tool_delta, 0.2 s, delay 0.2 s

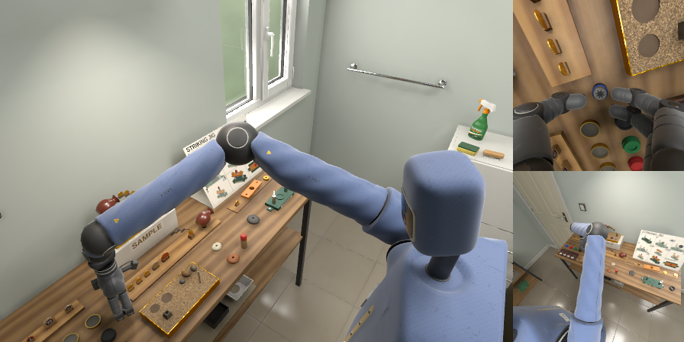R -434 962 617, 1 100 0, 56 -1 -83, 36, tips 0 -30 159, 15 28 160, -15 28 160. Base. Camera 995, 0 58 82, 100 0 0

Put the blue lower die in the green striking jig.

R504501520500499501498t500502500i500498500m500498500 B500500500
